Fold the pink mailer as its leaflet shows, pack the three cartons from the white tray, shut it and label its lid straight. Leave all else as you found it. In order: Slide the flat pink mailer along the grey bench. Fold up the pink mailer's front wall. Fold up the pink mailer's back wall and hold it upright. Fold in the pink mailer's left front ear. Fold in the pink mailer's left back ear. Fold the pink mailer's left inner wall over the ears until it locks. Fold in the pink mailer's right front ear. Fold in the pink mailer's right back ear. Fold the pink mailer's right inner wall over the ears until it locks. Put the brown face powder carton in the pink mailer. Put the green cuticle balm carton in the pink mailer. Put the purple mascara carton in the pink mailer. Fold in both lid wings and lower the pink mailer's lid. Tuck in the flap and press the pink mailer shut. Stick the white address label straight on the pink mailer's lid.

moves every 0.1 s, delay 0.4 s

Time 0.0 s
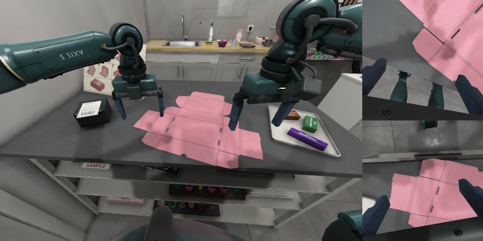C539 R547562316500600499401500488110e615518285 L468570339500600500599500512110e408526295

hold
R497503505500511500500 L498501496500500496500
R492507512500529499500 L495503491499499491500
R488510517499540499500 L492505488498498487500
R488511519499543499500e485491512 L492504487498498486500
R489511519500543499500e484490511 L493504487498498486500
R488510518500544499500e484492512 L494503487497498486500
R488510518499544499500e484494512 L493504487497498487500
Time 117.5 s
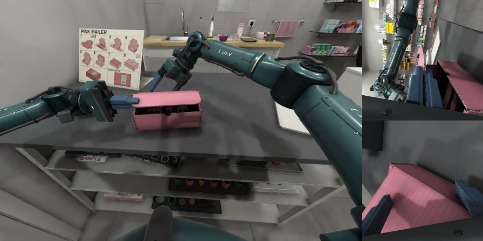C539 R480568374438578500563550559100e564534318 L470554332600502500498598520002e376551268

L499509509534500503500
L499507509530500503500
L500501502507500500500
L501495493481500498500
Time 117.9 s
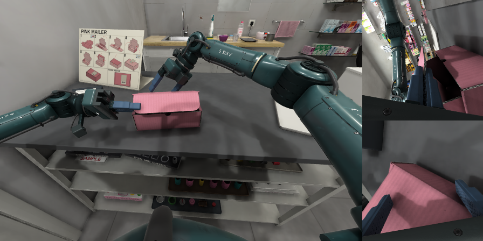C539 R481568374438578500563550559100e564534318 L470559334600506502494577564002e377555269

R500501500 L501493489471500497500
R500502500 L501495489472500497500
R500503500 L501499491475500498500
R500503500 L501501492478500498500
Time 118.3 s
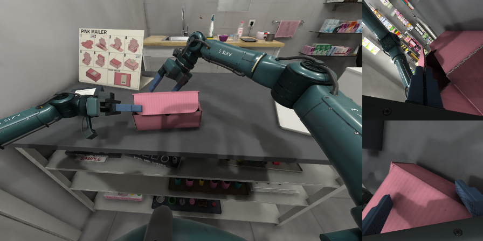C539 R481568374438578500563550559100e564534318 L469561336600508504492561579002e377556269

R500504500 L501502493481501498500e498495498
R500504500 L500502494485501499500
L500501496491500499500
hold
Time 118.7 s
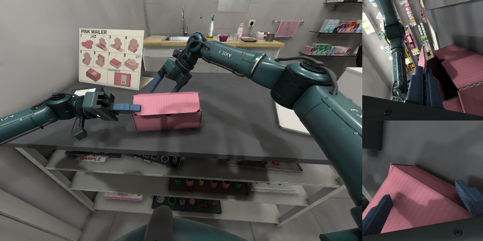C539 R480569374438578500563550559100e564535318 L470559332600505502495587548002e376554267

L500501500
hold
L500500500500500500533
L500499500498500500500
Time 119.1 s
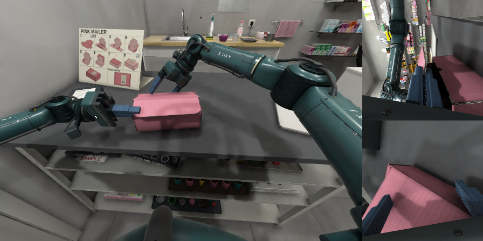C539 R480570374438578500563550559100e564535318 L470559330600503501497595531002e375553266

L500498500497500500500
L500497500497500500500
L499497501497500500500
L491498500497500499500
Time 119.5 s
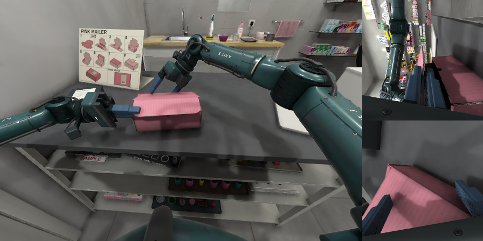C539 R480570374438578500563550559100e564535318 L470559330600503501497595530016e375553266

L484498500497500499500
L480498500
L481497500496500501465
L487491499486499505500
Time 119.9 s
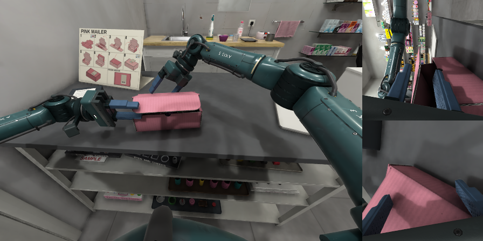C539 R480570374438578500563550559100e564535318 L469558330600503501497597526035e375552266

L494483497477498508500
L497479496473496510500
L498480496473496512500
L507484496478496516500
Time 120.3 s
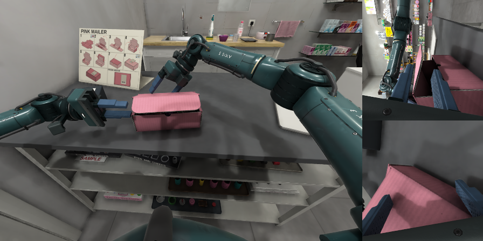C539 R481570374438578500563550559100e564535318 L461556330600505501494599515020e373550262

L517489497485497520500e509465511
L529497499497499524500
L537505501507502526500
L540508502512504527500
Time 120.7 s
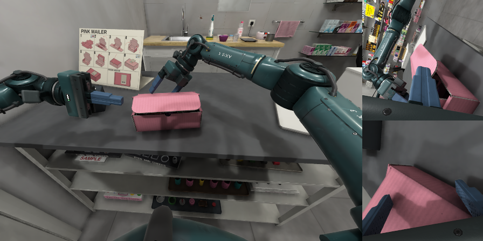C539 R480570374438578500563550559100e564535318 L461548328597525502476595478000e372539262

L540507502513504528500
L540507502513503528500
L536506502512503525500
L521503502508502515500
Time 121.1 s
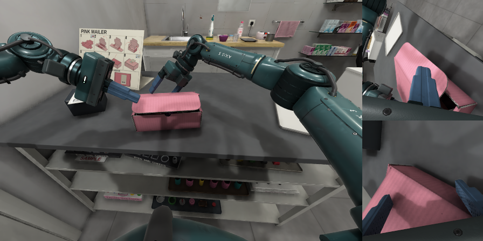C539 R480570374438578500563550559100e564535318 L476548328581559503443580483000e382523271

L507501501503500505500
hold
L499500500500500500500
L500501501
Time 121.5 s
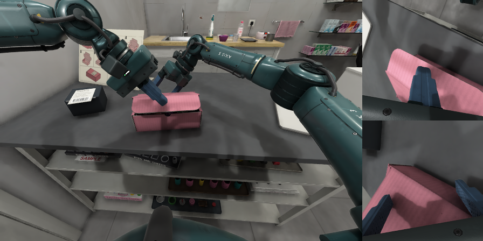C539 R480570374438578500563550559100e564535318 L490551329557582512418557497000e398506279

R500499499 L500508504
R500498499 L500516507
R500498499 L500516507503500500500
L499512506507500500500
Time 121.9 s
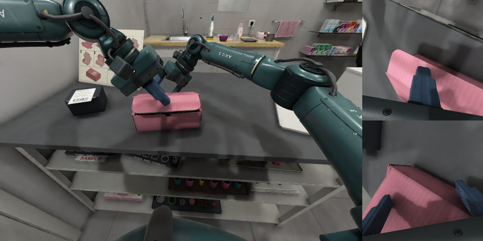C539 R480570374438578500563550559100e564535318 L491551329556582512418557497000e399506279

R500499500 L499510505508500501500
L499509506508500501500e500495497
R500499500 L499506508508500501500
R499498500 L499503509507500501500
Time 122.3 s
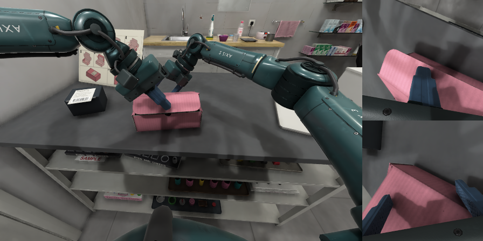C539 R480569373438578500563550559100e564535318 L491557332556581516418557500000e398508280

R499497499 L499500511507500500500
R499496499 L499499512507500500500
L499499512507500501500
R499497498 L499498511506500501500
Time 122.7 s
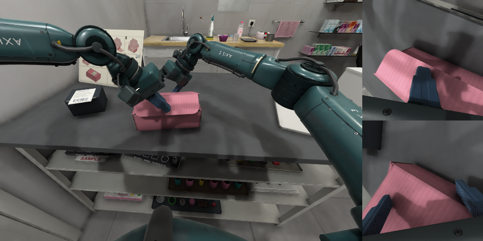C539 R481569374438578500563550559101e564535318 L490560335555580525417555506000e398506279

L499497511506499500500
R500498498 L499497511506499500500
L499498510506500500500
L499499508505500500500
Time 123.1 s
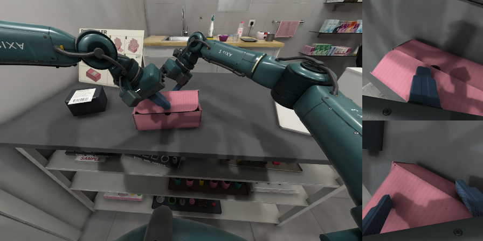C539 R480568374437578500563550559101e564534318 L490560339554578532416553512000e399506279

R499502499 L499500507505500500500
L499500506505500501500
R499504499 L500502503504499501500
R499506499 L500505501503499500500
